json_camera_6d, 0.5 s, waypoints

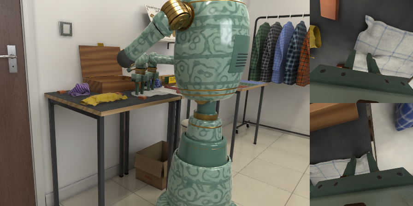R -31 -101 1700, -8 97 24, 65 -14 75, 33. L -96 -65 1506, -6 97 25, 67 -15 73, 33. Base. Camera 1094, 4 -97 -22
{"right": {"position": [-0.031, -0.101, 1.700], "rotation": [-0.753, -0.217, 0.621, 0.653, -0.136, 0.745], "gripper": 0.033}, "left": {"position": [-0.096, -0.065, 1.506], "rotation": [-0.744, -0.211, 0.634, 0.665, -0.146, 0.732], "gripper": 0.033}, "base": [0.000, 0.000, 0.000]}

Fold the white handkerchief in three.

{"right": {"position": [-0.031, -0.098, 1.701], "rotation": [-0.753, -0.217, 0.621, 0.653, -0.136, 0.745], "gripper": 0.033}, "left": {"position": [-0.097, -0.060, 1.508], "rotation": [-0.744, -0.211, 0.634, 0.665, -0.146, 0.732], "gripper": 0.033}, "base": [0.000, 0.000, 0.000]}
